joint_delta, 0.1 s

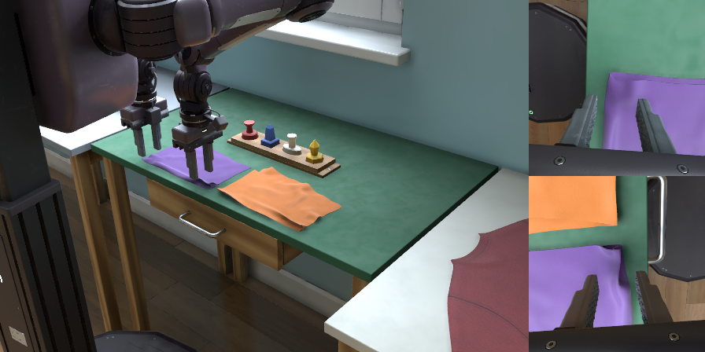R joints 94 28 -123 125 -62 -15 102, 307 -99 779, 1 0 -100, -99 16 -1, 36. L joints 94 27 -121 118 -62 -10 79, 339 90 779, 0 0 -100, 99 -16 0, 39. Torso joints 688. Base. Camera -649 -915 1430, 73 49 -47, 54 -84 -4

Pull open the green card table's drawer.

R538458529496475531526496 L544541516513478546485493 T495 B500500500
